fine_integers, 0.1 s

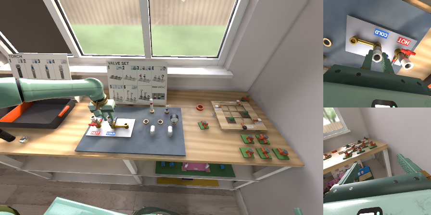R 237 -531 30, 98 -20 -7, -20 -98 -3, 110. L 485 371 102, 0 0 -100, -22 98 0, 25. Camera 147 14 594, 69 12 -72, 18 -98 0
23727,-53086,3037,22026,-2632,20591,11000,48544,37061,10215,-3459,31210,-67,2471

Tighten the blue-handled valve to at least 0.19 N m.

23695,-53100,3040,22024,-2626,20603,11000,48481,37052,10279,3199,31251,-70,1468
